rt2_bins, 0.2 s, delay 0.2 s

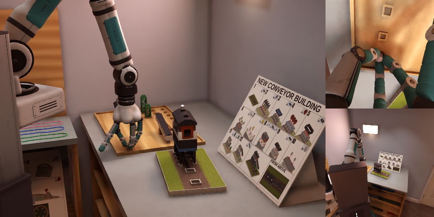R 378 -191 27, 0 0 -100, 7 -100 0, 9, tips 0 -13 148, 111 -36 131, 7 9 148, -8 10 148, -113 -37 129. Base. Camera -912 -1141 661, 81 50 -30, 52 -85 -2

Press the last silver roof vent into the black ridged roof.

0 128 128 132 128 128 128 255 128 128 128 125 129 130 128 128 128 128 128 128 131 129 131 128 128 128
